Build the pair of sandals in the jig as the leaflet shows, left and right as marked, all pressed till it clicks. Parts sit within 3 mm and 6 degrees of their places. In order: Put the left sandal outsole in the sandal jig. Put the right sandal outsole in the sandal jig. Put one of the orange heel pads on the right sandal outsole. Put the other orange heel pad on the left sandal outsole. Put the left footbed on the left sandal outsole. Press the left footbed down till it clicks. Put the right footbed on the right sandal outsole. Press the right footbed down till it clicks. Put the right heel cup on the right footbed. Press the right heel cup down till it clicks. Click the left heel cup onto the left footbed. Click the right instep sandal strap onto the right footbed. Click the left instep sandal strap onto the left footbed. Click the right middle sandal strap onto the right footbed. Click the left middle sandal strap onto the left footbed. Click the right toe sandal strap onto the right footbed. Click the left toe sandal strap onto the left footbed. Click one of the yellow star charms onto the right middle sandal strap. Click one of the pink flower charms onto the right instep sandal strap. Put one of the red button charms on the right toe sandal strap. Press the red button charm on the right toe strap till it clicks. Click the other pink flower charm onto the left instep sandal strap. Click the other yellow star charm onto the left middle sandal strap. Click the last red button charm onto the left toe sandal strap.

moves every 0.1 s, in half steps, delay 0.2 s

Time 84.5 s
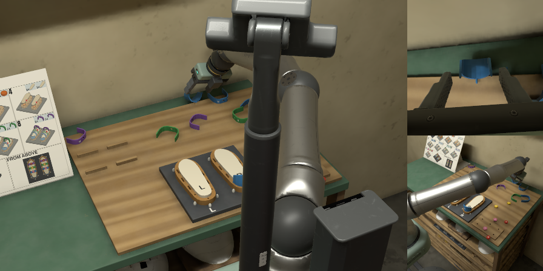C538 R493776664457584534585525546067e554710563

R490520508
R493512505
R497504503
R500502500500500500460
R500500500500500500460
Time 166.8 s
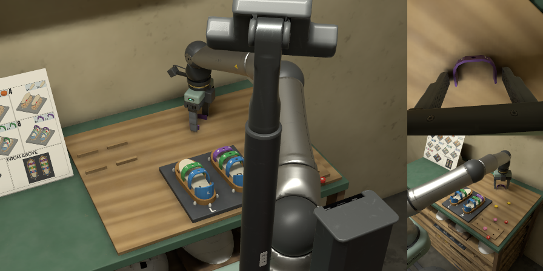C538 R496783633501600501540499592076e546701561

R500500500501500502460
R500500500500500500460
R500500500500500500490
R500500500500500500490
R500500500500500500490
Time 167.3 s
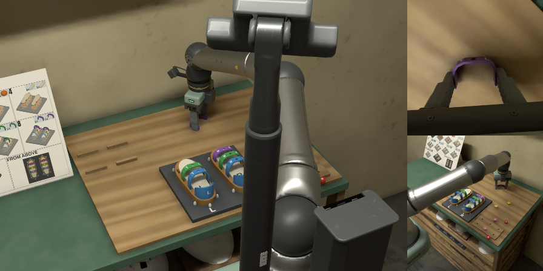C538 R496784633500600501540499592058e546701561

R500500500
hold
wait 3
R500478500
R500458500500502500500
R496466495500510500500
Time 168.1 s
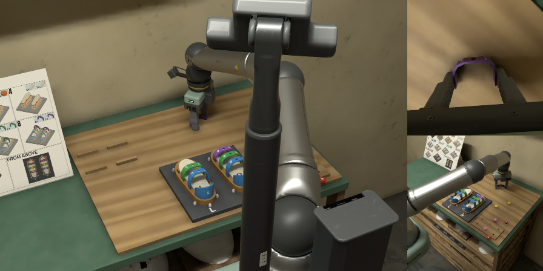C538 R496782633500600501540499592058e546700561

R491486488500522500500
R482498475498542501500
R474500465500560500500
R468500461500570500500
R466500457500574500500
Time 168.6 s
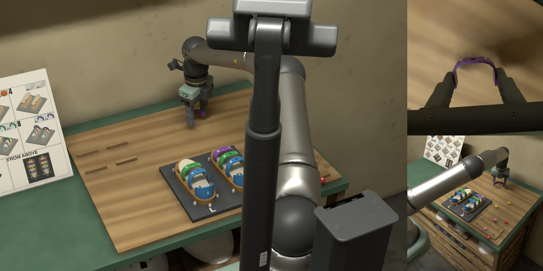C538 R492777628500600500566499575058e545694559

R467500455500576500500
R467500455500578500500
R466500455500578500500
R466500455500576500500
R466502457500576500500
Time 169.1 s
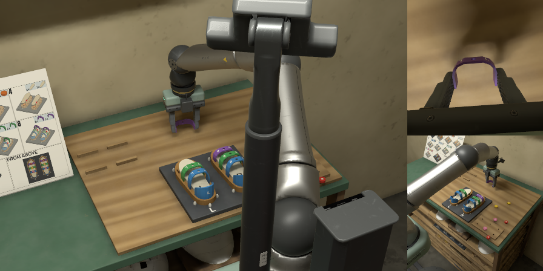C538 R483778616501600500599499512058e540684555

R469506458498576501500
R470516462498568501500
R477526468500556500500
R484526481500534500500
R492520490500516500500
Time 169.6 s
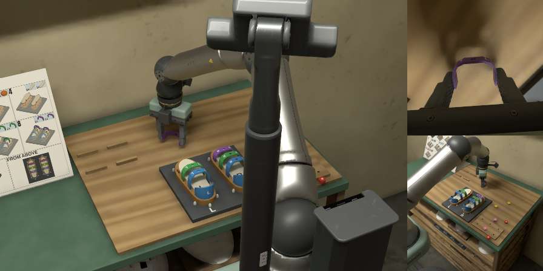C538 R475781605500600500586500449058e533678551

hold
R499502498500502500500
hold
hold
R500500500500500500513
